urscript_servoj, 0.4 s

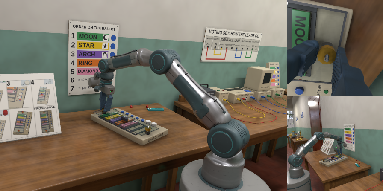R joints -25 49 59 -1 66 97, 690 301 63, 8 2 -100, 95 30 8, 27. Torso joints 37. Base. Camera -601 685 551, 86 -42 -28, -41 -91 10
servoj([-0.4317, 0.8622, 1.0378, -0.0124, 1.1569, 1.6991])
rq_move(180)
set_torso([0.037])
set_base([0.000, 0.000, 0.0000])

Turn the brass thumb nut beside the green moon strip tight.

servoj([-0.4315, 0.8615, 1.0334, -0.0124, 1.1608, 1.7100])
rq_move(151)
set_base([0.000, 0.000, 0.0001])
